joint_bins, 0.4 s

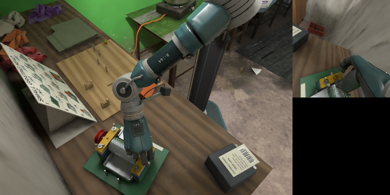R joints 102 6 129 86 114 59 65, 554 -435 954, -1 0 -100, 99 15 -1, 29, tips 15 25 124, 24 68 125, 6 69 125, -10 40 66, -21 38 58. Torso joints 787. Base. Camera 837 -440 1556, -64 4 -77, 8 100 -2

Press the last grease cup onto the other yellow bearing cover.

130 128 127 132 128 129 127 82 128 127 128 127 130 128 128 130 128 128 128 128 128 129 129 128 128 128 128
